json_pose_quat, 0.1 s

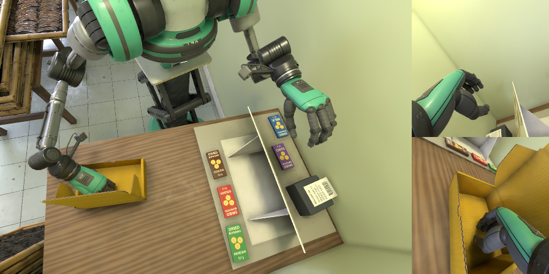R 275 -460 856, 2 2 -100, 87 49 3, 16, tips 17 34 122, 21 64 124, 4 66 124, -12 68 121, -27 70 109. L 539 43 1223, 70 -12 -71, -70 12 -71, 42, tips 14 -19 124, 21 -75 125, 4 -75 125, -12 -76 122, -27 -78 109. Base. Camera 537 -296 1606, -28 32 -91, 55 83 12
{"right": {"position": [0.275, -0.460, 0.856], "rotation": [0.003, 0.503, 0.864, 0.014], "gripper": 0.016, "thumb": [0.017, 0.034, 0.122], "index": [0.021, 0.064, 0.124], "middle": [0.004, 0.066, 0.124], "ring": [-0.012, 0.068, 0.121], "little": [-0.027, 0.070, 0.109]}, "left": {"position": [0.539, 0.043, 1.223], "rotation": [0.248, -0.597, 0.705, -0.291], "gripper": 0.042, "thumb": [0.014, -0.019, 0.124], "index": [0.021, -0.075, 0.125], "middle": [0.004, -0.075, 0.125], "ring": [-0.012, -0.076, 0.122], "little": [-0.027, -0.078, 0.109]}, "base": [0.000, 0.000, 0.000]}

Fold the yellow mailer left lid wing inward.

{"right": {"position": [0.280, -0.460, 0.855], "gripper": 0.022, "thumb": [0.015, 0.028, 0.124], "index": [0.021, 0.065, 0.125], "middle": [0.004, 0.066, 0.125], "ring": [-0.012, 0.069, 0.121]}, "left": {"position": [0.541, 0.042, 1.223], "rotation": [0.248, -0.597, 0.706, -0.291], "middle": [0.004, -0.076, 0.125]}}
